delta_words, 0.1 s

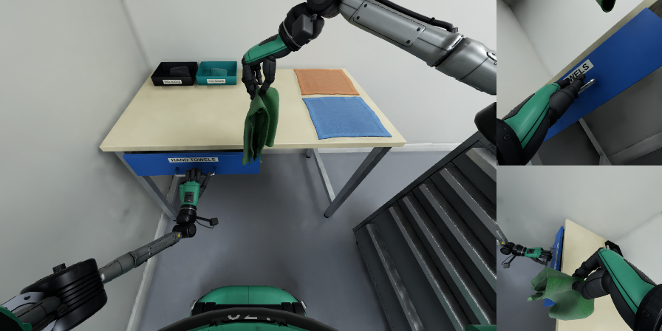R 19 243 435, -6 100 1, -94 -7 34, 3, tips 12 34 125, 21 50 126, 5 53 127, -12 47 122, -28 49 109. L -209 642 439, 0 51 86, -1 86 -51, 0, tips 64 -96 79, 24 -85 107, 5 -84 111, -13 -81 107, -24 -37 54. Base. Head 0 44. Camera 1296, 0 78 63, 100 0 0

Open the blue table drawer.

R up 1 near 2 tipaway 0 close 2t509544477i497475487m501483491r500500500l500500500 L left 1 up 1 near 9 tipaway 1i499505498m500500500r500503499l500500501 B500500500 E500500
